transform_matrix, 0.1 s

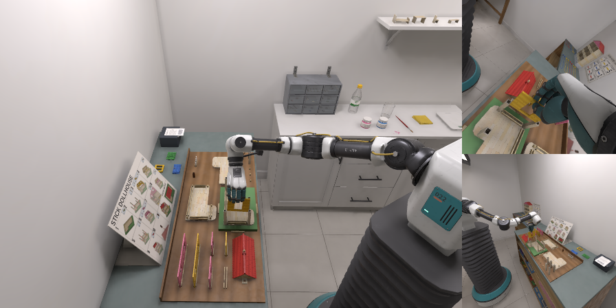R 400 -540 197, 8 9 -99, 41 91 11, 0, tips 17 43 121, 22 59 124, 4 58 122, -13 67 122, -28 69 109. Base. Camera 846 169 1119, -38 -67 -63, -87 49 0
matrix: -0.910 0.409 0.076 0.400 0.414 0.906 0.088 -0.540 -0.033 0.112 -0.993 0.197; gripper: 0.000; thumb: 0.017 0.043 0.121; index: 0.022 0.059 0.124; middle: 0.004 0.058 0.122; ring: -0.013 0.067 0.122; little: -0.028 0.069 0.109
base: 0.000 0.000 0.000

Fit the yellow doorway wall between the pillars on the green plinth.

matrix: -0.910 0.412 0.041 0.404 0.414 0.904 0.108 -0.542 0.007 0.115 -0.993 0.192; thumb: 0.018 0.050 0.119; index: 0.021 0.054 0.122; middle: 0.004 0.054 0.121
